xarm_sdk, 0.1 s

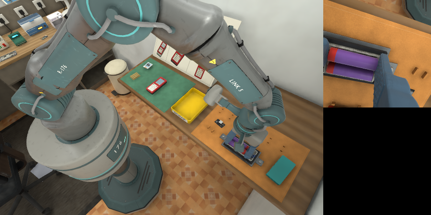R 605 83 34, -10 6 -99, -87 49 12, 63. Base. Camera 485 -205 627, -24 53 -81, 96 25 -11
arm.set_servo_cartesian([604.9, 83.5, 33.8, 173.4, -0.1, -119.4])
arm.set_gripper_position(595)
base.move(0.0, 0.0, 0.0)

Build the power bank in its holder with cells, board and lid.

arm.set_servo_cartesian([604.8, 83.3, 33.4, 173.3, -0.1, -119.4])
arm.set_gripper_position(719)
base.move(0.2, -0.1, 0.0)
